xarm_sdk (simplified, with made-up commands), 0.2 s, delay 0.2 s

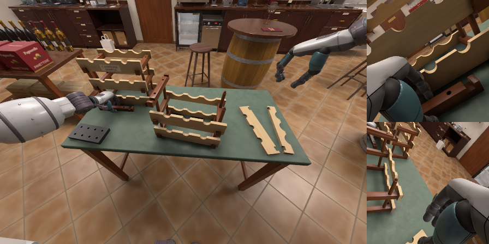R 667 -355 335, 0 0 -100, 77 64 0, 31, tips 21 32 153, 29 83 154, 5 84 155. L 773 500 30, 27 1 -96, -96 -2 -27, 34, tips 22 -30 153, 30 -83 155, 6 -84 154. Base. Head 5 50. Camera 211 7 593, 64 5 -77, 8 -100 0
right.set_servo_cartesian([667.5, -355.3, 335.0, 179.9, 0.0, 129.9])
right.set_gripper_position(223)
right.move_thumb(21.3, 32.0, 153.0)
right.move_index(29.3, 83.4, 154.3)
right.move_middle(5.3, 83.8, 154.7)
left.set_servo_cartesian([773.2, 500.5, 30.5, -164.2, 0.1, -88.6])
left.set_gripper_position(240)
left.move_thumb(21.8, -29.5, 152.9)
left.move_index(30.1, -83.4, 154.7)
left.move_middle(5.7, -83.6, 154.4)
base.move(0.0, 0.0, 0.0)
head.move(4.8, 50.1)

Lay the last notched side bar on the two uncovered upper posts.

right.set_servo_cartesian([667.2, -355.4, 334.9, 179.9, 0.0, 129.9])
right.set_gripper_position(224)
right.move_thumb(21.6, 31.5, 153.1)
right.move_middle(5.3, 83.9, 154.7)
left.set_servo_cartesian([772.7, 500.3, 26.1, -164.1, 0.1, -88.6])
left.set_gripper_position(152)
left.move_thumb(21.3, -33.8, 153.3)
left.move_index(30.1, -75.0, 154.8)
left.move_middle(5.8, -75.7, 154.5)
base.move(-0.1, -0.1, 0.0)
head.move(4.7, 50.0)
